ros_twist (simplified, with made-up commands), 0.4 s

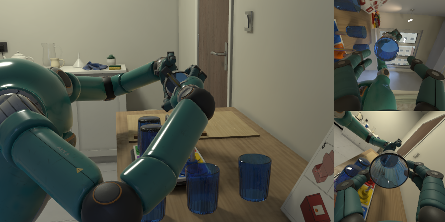R 458 -43 260, 1 100 0, 71 -1 71, 69, tips 0 -44 145, 12 42 147, -12 41 146. L 456 80 266, 0 -100 0, 0 0 100, 80, tips 0 49 145, 12 -48 147, -12 -48 147. Base. Camera 296 -1071 436, 12 97 -22, 99 -12 -1

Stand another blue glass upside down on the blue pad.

right_twist: {linear: {x: 0.000, y: 0.000, z: 0.000}, angular: {x: 0.00, y: 0.00, z: 0.00}}
right_gripper: {position: 0.054}
right_thumb: {thumb_x: 0.000, thumb_y: 0.000, thumb_z: 0.000}
right_index: {index_x: 0.000, index_y: 0.000, index_z: 0.000}
right_middle: {middle_x: 0.000, middle_y: 0.000, middle_z: 0.000}
left_twist: {linear: {x: 0.009, y: -0.064, z: -0.015}, angular: {x: -0.08, y: -0.01, z: -0.08}}
left_gripper: {position: 0.081}
left_thumb: {thumb_x: 0.000, thumb_y: 0.000, thumb_z: 0.000}
left_index: {index_x: 0.000, index_y: 0.000, index_z: 0.000}
left_middle: {middle_x: 0.000, middle_y: 0.000, middle_z: 0.000}
cmd_vel: {linear: {x: 0.000, y: 0.000}, angular: {z: 0.000}}
